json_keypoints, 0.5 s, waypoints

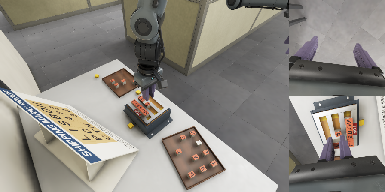R 74 -580 139, 0 0 -100, -35 -94 0, 19. L 532 -58 217, 0 0 -100, 0 100 0, 94. Camera 257 -915 561, -34 57 -74, 87 50 -2
{"right": {"points": [73.8, -580.1, 258.9, 80.6, -561.4, 139.0, 66.9, -597.6, 138.9]}, "left": {"points": [531.7, -57.8, 336.9, 531.9, -0.8, 217.0, 531.9, -114.8, 216.9]}}

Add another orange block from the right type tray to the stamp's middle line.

{"right": {"points": [96.8, -593.4, 222.0, 101.9, -579.6, 102.0, 91.7, -606.6, 101.9]}, "left": {"points": [531.5, -57.5, 336.8, 531.5, -0.5, 216.8, 531.6, -114.5, 216.8]}}
